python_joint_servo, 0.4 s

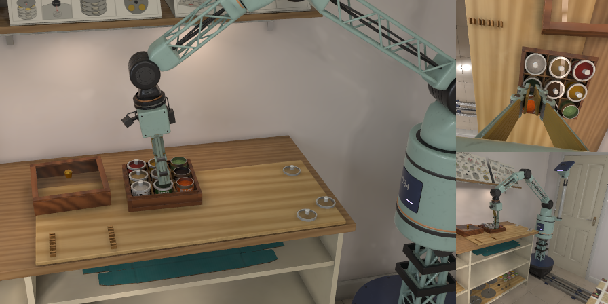R joints 4 54 74 0 60 -2, 933 -69 101, -13 1 -99, -4 -100 0, 12. Torso joints 158. Camera 1190 1565 1066, -24 -85 -47, -97 26 2
arm.servo_j([0.075, 0.935, 1.287, -0.002, 1.051, -0.037])
arm.gripper.move(0.012)
torso.move(0.158)

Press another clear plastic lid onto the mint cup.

arm.servo_j([0.075, 0.934, 1.288, -0.002, 1.051, -0.037])
arm.gripper.move(0.032)
